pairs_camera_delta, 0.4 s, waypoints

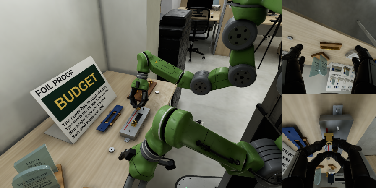R -22 63 930, -17 97 16, 92 22 -33, 9, tips 18 -12 146, 18 14 146, -18 4 145, -18 -5 145. L -46 254 498, -46 73 50, 1 57 -82, 126, tips 18 74 147, 18 -74 147, -18 -74 147, -18 74 147. Base. Camera 1478, -1 -82 -57

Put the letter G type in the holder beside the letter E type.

R: position x=-2 y=+3 z=-29 rotation rx=+0.0 ry=-0.3 rz=-0.3 grip=-9 thumb thumb_x=+0 thumb_y=+27 thumb_z=-16 index index_x=+0 index_y=-38 index_z=-25 middle middle_x=+0 middle_y=-35 middle_z=-26 ring ring_x=+0 ring_y=+35 ring_z=-25 | L: position x=+0 y=+0 z=+0 middle middle_x=+0 middle_y=+0 middle_z=+0 ring ring_x=+0 ring_y=+0 ring_z=+0 | base forward=+0 left=+0 turn_left=+0.0
